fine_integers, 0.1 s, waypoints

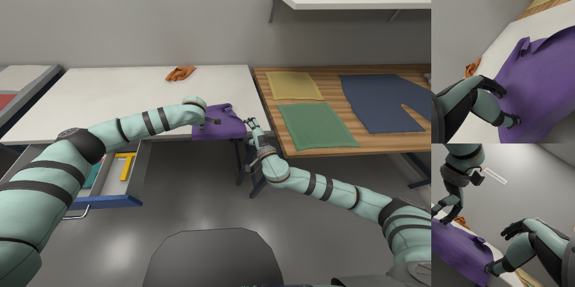R 524 -150 869, 78 28 -57, 59 0 81, 62, tips 13 2 104, 18 76 106, 3 77 105. L 600 31 834, 4 0 -100, -100 -1 -4, 50, tips 14 -8 105, 18 -70 106, 4 -70 105. Base. Head -3 45. Camera 163 -5 1310, 57 -4 -82, -5 -100 1
52423,-14965,86925,15948,18401,11157,6165,1260,210,10447,1797,7606,10566,312,7662,10535,60047,3108,83411,-22119,21902,-547,4954,1433,-811,10524,1811,-7017,10559,353,-7032,10534,0,0,0,-521,7869

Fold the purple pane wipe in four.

52384,-14969,86929,15951,18403,11154,6070,1265,243,10445,1793,7628,10564,316,7684,10536,59802,3189,82943,-22115,21826,-581,5411,1393,-412,10533,1807,-7039,10559,357,-7053,10537,-95,-23,0,-463,7869
